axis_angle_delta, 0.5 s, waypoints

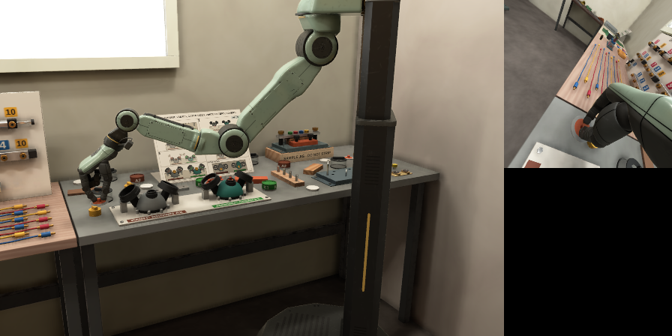R 725 311 80, -5 -5 -100, 85 52 -6, 0, tips 20 43 149, 22 71 150, 8 53 79, -13 50 70. Base. Camera -72 1547 568, 22 -94 -27, -97 -23 0

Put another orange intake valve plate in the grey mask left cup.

position: -2.6 -5.9 3.5; rotation: -0.65 0.57 -0.51 27.2; thumb: 0.1 0.5 -0.1; index: 0.1 -0.5 -0.1; middle: 0.0 0.0 0.0; ring: 0.0 0.0 0.0
base: 0.0 0.0 0.0
